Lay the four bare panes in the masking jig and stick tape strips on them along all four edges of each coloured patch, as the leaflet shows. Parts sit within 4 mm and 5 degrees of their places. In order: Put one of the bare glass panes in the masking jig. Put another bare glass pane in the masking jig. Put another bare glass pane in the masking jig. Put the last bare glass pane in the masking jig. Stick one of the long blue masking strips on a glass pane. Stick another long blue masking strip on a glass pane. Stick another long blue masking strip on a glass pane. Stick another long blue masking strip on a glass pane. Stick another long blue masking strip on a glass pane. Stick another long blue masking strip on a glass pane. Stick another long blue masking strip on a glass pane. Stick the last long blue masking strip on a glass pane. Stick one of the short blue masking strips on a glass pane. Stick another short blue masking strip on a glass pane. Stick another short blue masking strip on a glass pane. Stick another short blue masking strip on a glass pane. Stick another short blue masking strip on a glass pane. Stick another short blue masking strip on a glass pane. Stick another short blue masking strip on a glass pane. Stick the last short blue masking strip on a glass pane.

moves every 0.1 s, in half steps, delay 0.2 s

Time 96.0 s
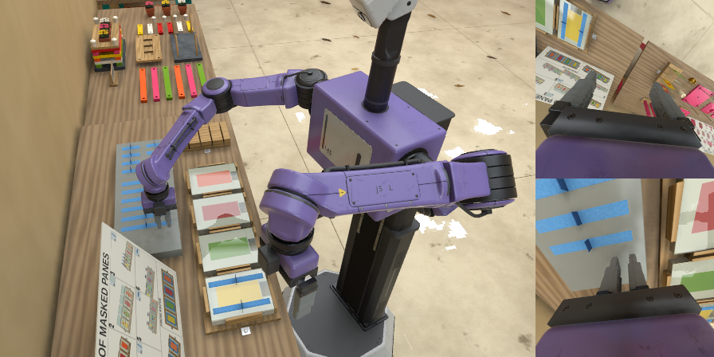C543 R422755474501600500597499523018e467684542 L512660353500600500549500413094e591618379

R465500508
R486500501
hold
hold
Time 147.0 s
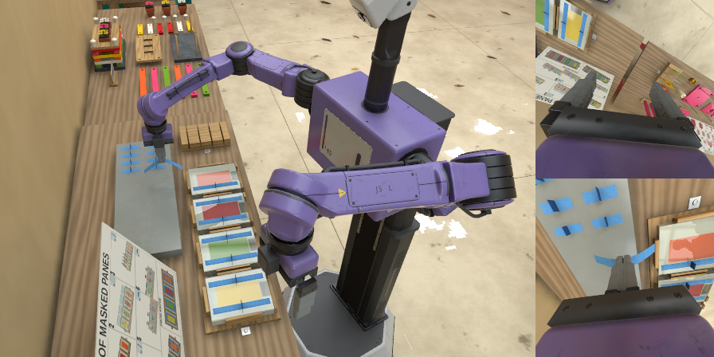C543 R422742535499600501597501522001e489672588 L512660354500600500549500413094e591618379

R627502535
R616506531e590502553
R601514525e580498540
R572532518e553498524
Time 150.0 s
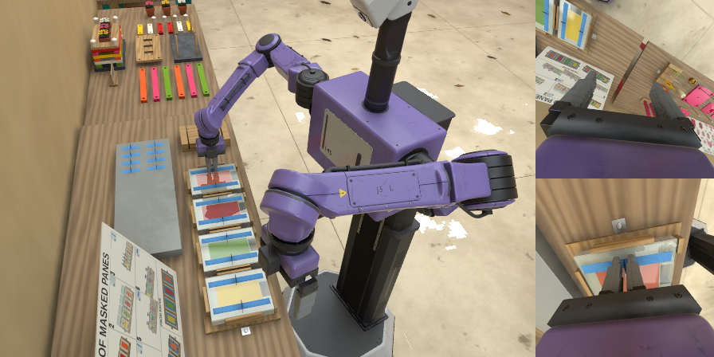C543 R457762544500600500597500523013e509673602 L512660353500600500549500413094e591618379

hold
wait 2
R500496500
R500494500
hold
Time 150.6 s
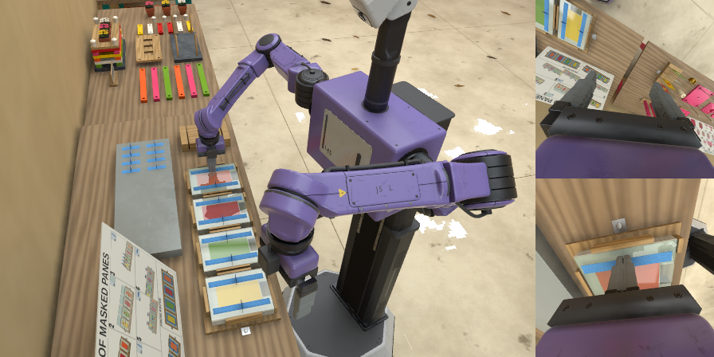C543 R457762544500600500597500523001e509673602 L512660353500600500549500413094e591618379

hold
hold
R502502499
R502504499
R500504500
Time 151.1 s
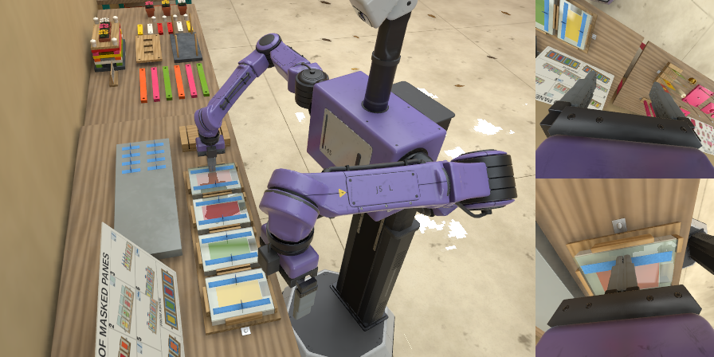C543 R457761544499600500597501523001e509673602 L512660353500600500549500413094e591618379

R500502500500500500517
hold
R500500500500500500500
hold
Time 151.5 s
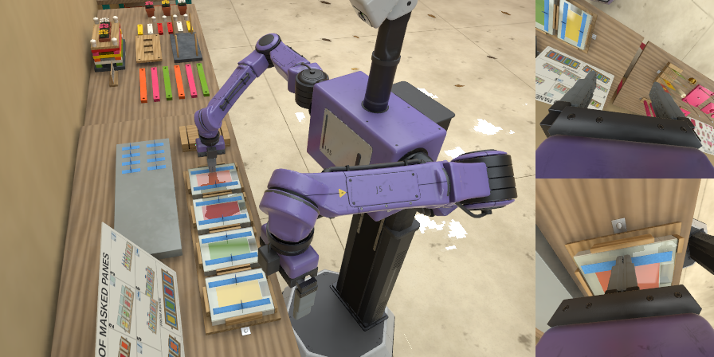C543 R457762544500600500597500523014e509673602 L512660353500600500549500413094e591618379

R500496500
R500480500
R497462500
R486452501
R468456503
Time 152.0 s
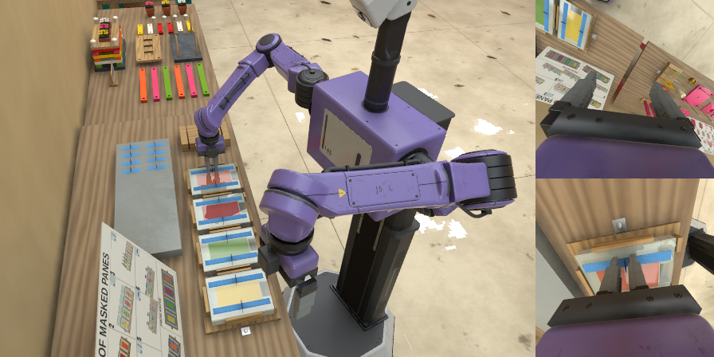C543 R457759544500600500597500523018e510673602 L512660353500600500549500413094e591618379

R439474504
R410492504
R386504506
R373508506
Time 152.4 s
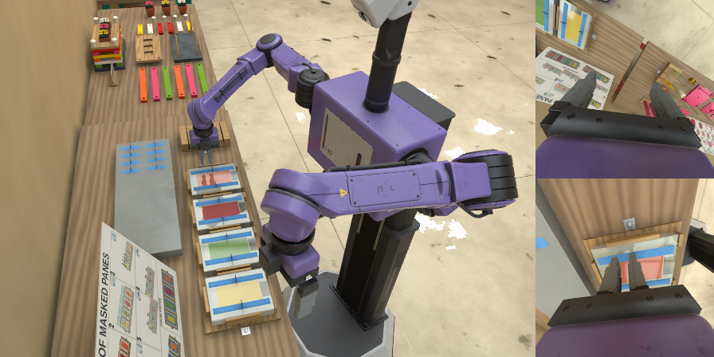C543 R448753544500600500597500523018e506673600 L512660353500600500549500413094e591618379

R370508509
R371508507
R377506508
R384506507
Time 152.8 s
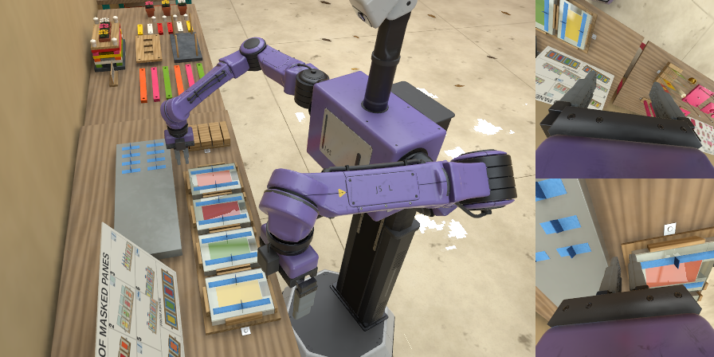C543 R429755546501600500597499523018e495673593 L512660353500600500549500413094e591618379

R406506505
R433504503
R466502502
R487500503
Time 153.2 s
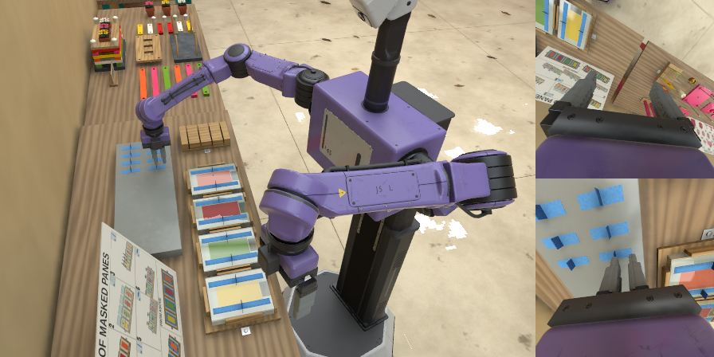C543 R408756547501600500597499523018e481674579 L512660353500600500549500413094e591618379

hold
hold
hold
R498514501500502500500
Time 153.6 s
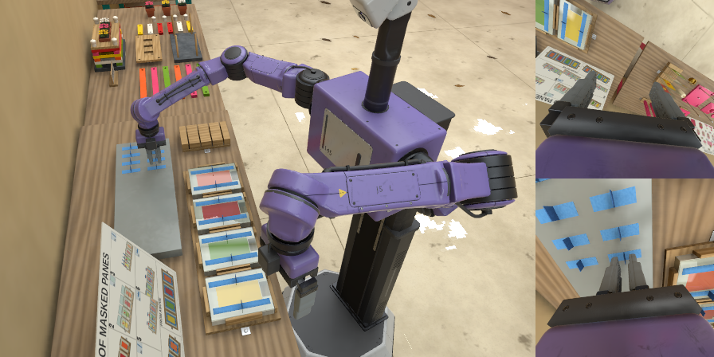C543 R407756547500600500597500523018e480674578 L512660353500600500549500413094e591618379

R498526501
R500534500
R500532500
R500522500
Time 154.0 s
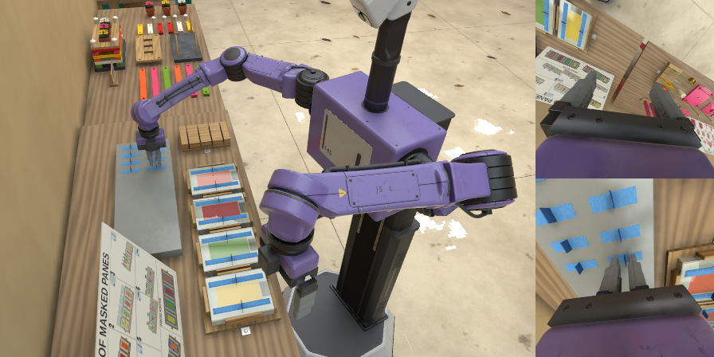C543 R406759547500600500597500522018e479675577 L512660353500600500549500413094e591618379

R500510500500500500482
hold
R500500500
hold
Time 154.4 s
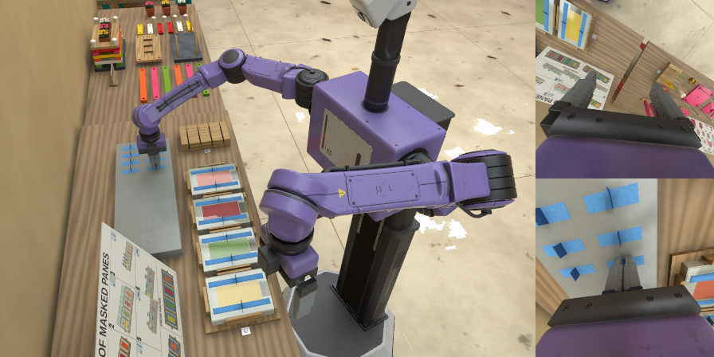C543 R406762547500600500597500523001e478675576 L512660353500600500549500413094e591618379

R500498500500500503500
R500498500499502508500
R500492500496502514500
R500474500496500508500
R503456497499500498500e510496512
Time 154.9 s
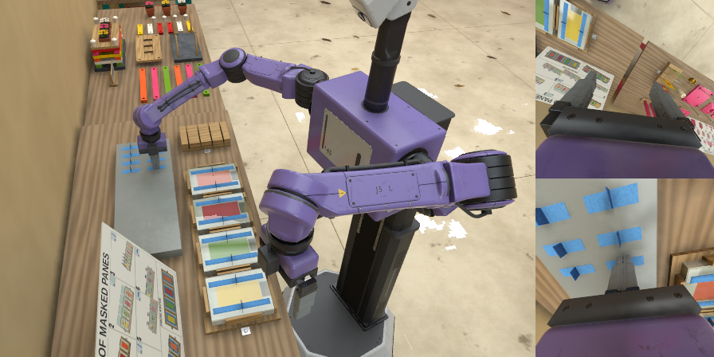C543 R406762547496600499597504522000e480675578 L512660353500600500549500413094e591618379

R510448484501504492500
R522454467502512490500
R539468440502522493500
R558484416502530496500
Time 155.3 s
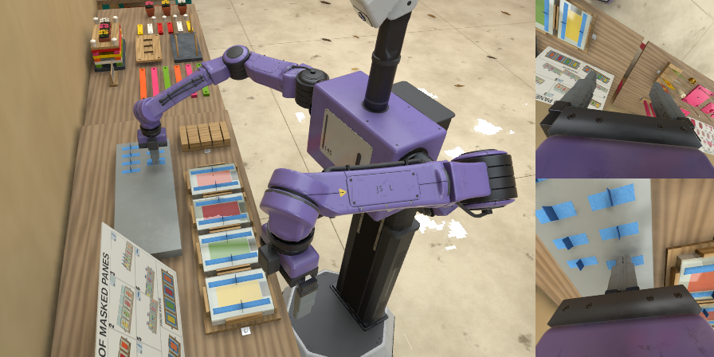C543 R408754545498600499598502520000e481674580 L512660353500600500549500413094e591618379

R572494399500536497500
R577498392502538499500
R579498388499540498500
R578500387500540500500e487498477
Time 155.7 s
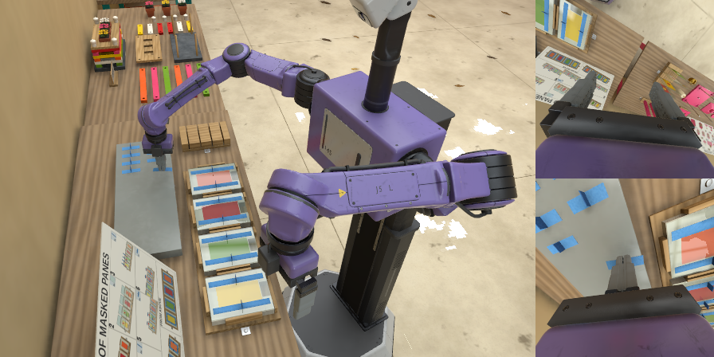C543 R417752531499600500600501503000e481672580 L512660353500600500549500413094e591618379

R579502388499540498500e480498472
R579500388499540498500e474500462
R579500388499540498500e470496454
R578500387499542498500e468494446
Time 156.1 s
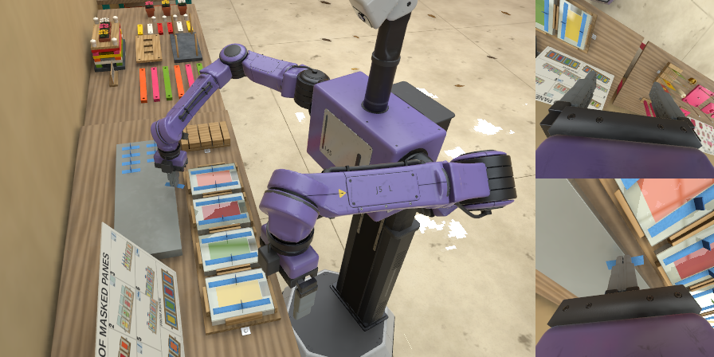C543 R433752509499600500597501475000e478671575 L512660353500600500549500413094e591618379

R577500385500542500500e466492437
R574498385500542500500e465492426
R571498382500540500500
R566498381499540498500
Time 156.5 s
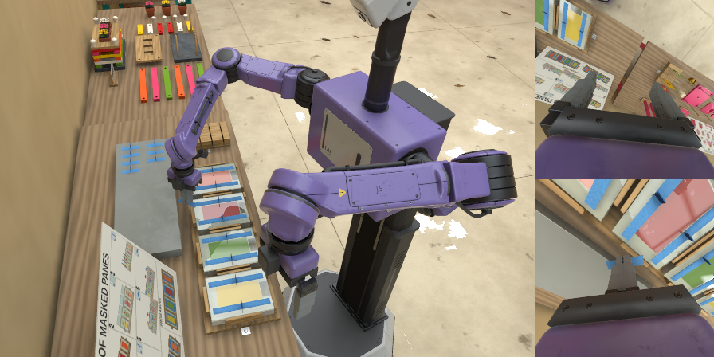C543 R446752489499600501588501452000e472670564 L512660353500600500549500413094e591618379

R561500380499540498500e473490398
R556498376499542498500e479492390
R551500373500542500500e486498379
R547498371498542501500e495496374
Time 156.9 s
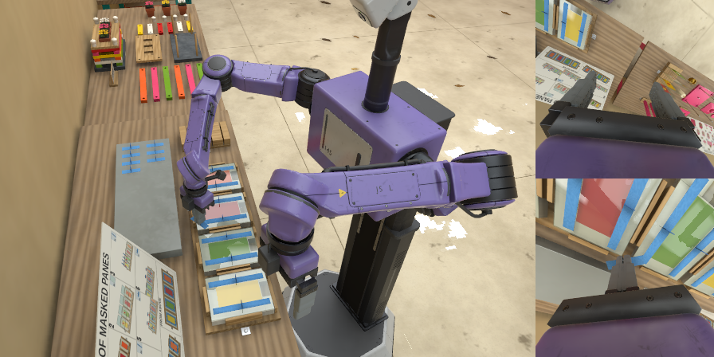C543 R456752470500600501575501434000e467668551 L512660353500600500549500413094e591618379

R541500370498542501500e505498374
R537498369497542500500e515500376
R529498365497540500500e525508373
R524498366497540500500e535514373
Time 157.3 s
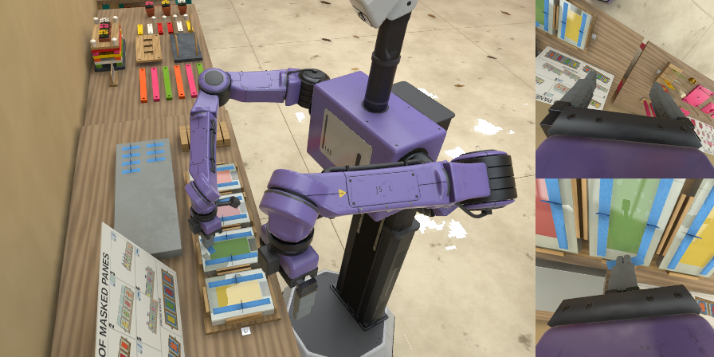C543 R464752448500600501556501417000e466668529 L512660353500600500549500413094e591618379

R520500370498538501500e545520378
R516502381498536501500
R512516405498528501500
R508534434498520501500
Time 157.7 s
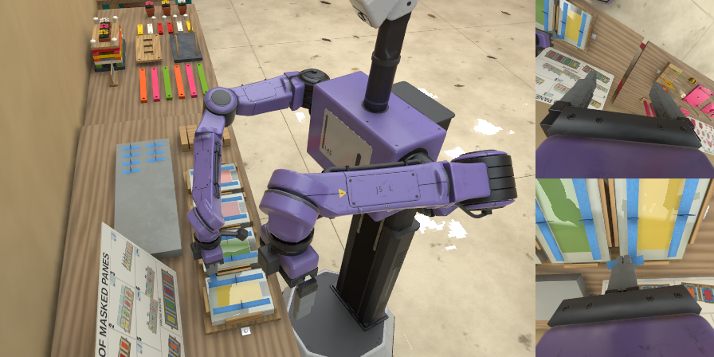C543 R469752422500600501532501405000e474671501 L512660353500600500549500413094e591618379

R500546466
R497546487
R494532499497502500500
hold
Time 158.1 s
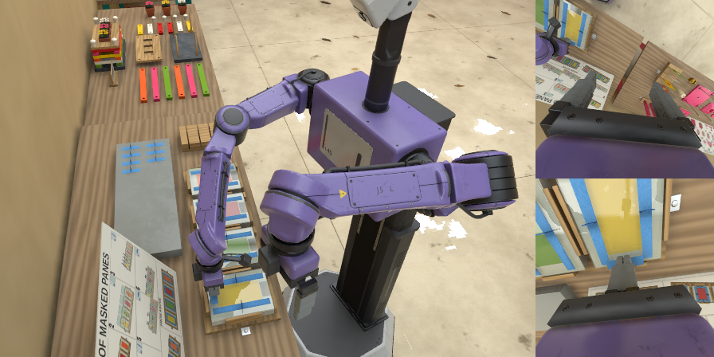C543 R470758413500600501523501403000e481676491 L512660353500600500549500413094e591618379

R498504501
hold
hold
R501500502
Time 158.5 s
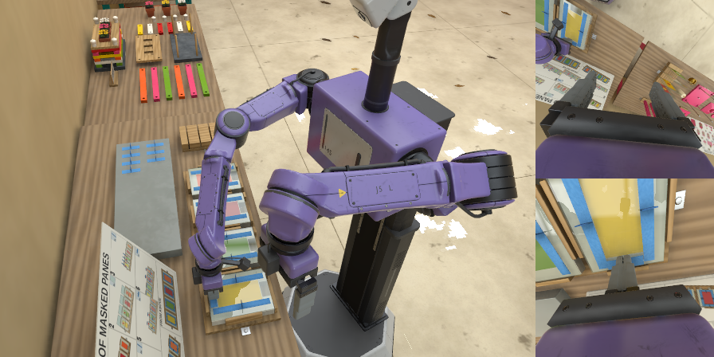C543 R470760413500600500522500403000e481677491 L512660353500600500549500413094e591618379

R504500502500498503500
R504502502
R503504500
hold
R500504500
